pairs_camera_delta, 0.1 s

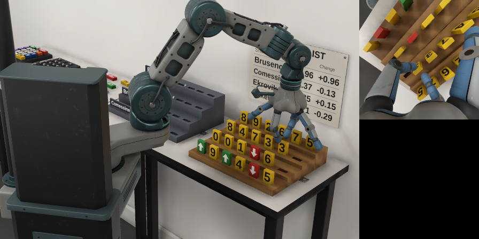R 311 48 1597, -5 89 45, 71 -28 64, 21, tips 0 -20 157, 124 0 138, 0 20 158, -124 0 138. Base. Camera 764, 1 -91 -41

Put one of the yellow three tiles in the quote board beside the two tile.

position x=+6 y=+17 z=+4 rotation rx=-0.1 ry=+0.2 rz=-0.4 thumb thumb_x=+0 thumb_y=+0 thumb_z=+0 index index_x=+0 index_y=+0 index_z=+0 middle middle_x=+0 middle_y=+0 middle_z=+0 ring ring_x=+0 ring_y=+0 ring_z=+0
